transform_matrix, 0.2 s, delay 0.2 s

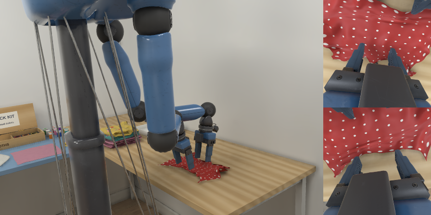R 317 70 841, 20 3 -98, 14 -99 0, 80. L 422 82 841, -20 -4 -98, -19 98 0, 57. Base. Camera -304 -1041 1368, 42 88 -20, 89 -44 -7
right matrix: 0.969 0.139 0.203 0.317 0.137 -0.990 0.028 0.070 0.205 0.001 -0.979 0.841; gripper: 0.080
left matrix: -0.961 -0.193 -0.200 0.422 -0.189 0.981 -0.039 0.082 0.204 0.001 -0.979 0.841; gripper: 0.057
base: 0.000 0.000 0.000

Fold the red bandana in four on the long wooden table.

right matrix: 0.969 0.141 0.203 0.327 0.138 -0.990 0.028 0.073 0.205 0.000 -0.979 0.838
left matrix: -0.957 -0.210 -0.200 0.432 -0.206 0.978 -0.043 0.087 0.204 0.000 -0.979 0.838
